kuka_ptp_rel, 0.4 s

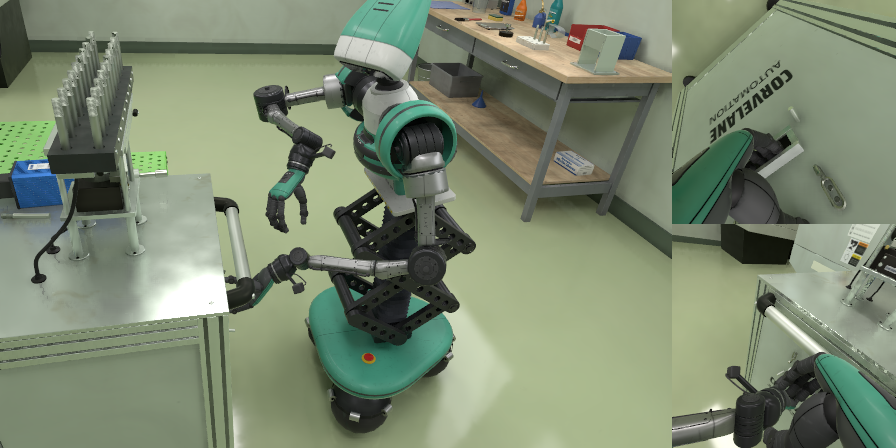R joints 89 17 -89 120 -136 69 -93, 363 169 321, -16 30 -94, 88 47 0, 47, tips 15 16 125, 21 78 126, 4 78 126, -12 78 122, -27 80 110. L joints 3 27 -24 106 153 37 56, 554 221 154, 99 2 15, -15 -1 99, 77, tips 15 -1 125, 21 -93 126, 4 -92 125, -13 -94 121, -27 -89 109. Torso joints 167. Camera 603 1276 1041, -26 -81 -53, -96 26 8

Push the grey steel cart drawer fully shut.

R: PTP_REL {A1 -0.04, A2 -0.17, A3 -0.11, A4 0.14, A5 -0.23, A6 0.19, A7 0.25}
R: GRIP(47.6)
L: PTP_REL {A1 -3.60, A2 1.19, A3 0.44, A4 3.15, A5 -2.13, A6 0.26, A7 1.95}
L: GRIP(89.3)
L: SET_thumb({thumb_x -0.3, thumb_y 8.1, thumb_z -0.2})
L: SET_index({index_x 0.0, index_y -4.6, index_z 0.0})
L: SET_middle({middle_x -0.4, middle_y -9.5, middle_z -0.6})
L: SET_ring({ring_x 0.0, ring_y -5.0, ring_z 0.0})
L: SET_little({little_x 1.3, little_y -5.3, little_z -1.7})
